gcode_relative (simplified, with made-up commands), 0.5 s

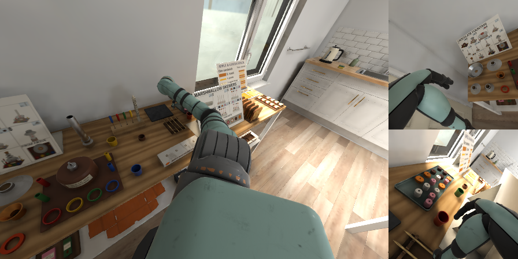R 329 -731 144, 10 -7 -99, -57 -82 0, 41, tips 13 1 102, 13 73 99, 5 37 63. L 414 144 519, 0 0 -100, -100 0 0, 81, tips 13 10 103, 18 -89 104, 3 -90 105. Base. Head -73 42. Camera 69 -81 618, 15 -71 -69, -95 -30 10

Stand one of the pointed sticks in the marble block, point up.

T1 G91 G1 X-0.5 Y-0.1 Z-17.6 A0.0 B0.0 C0.0 S14.2
T1 M100 (thumb) 1.4 15.6 -5.2
T1 M100 (index) 2.4 -19.2 -3.0
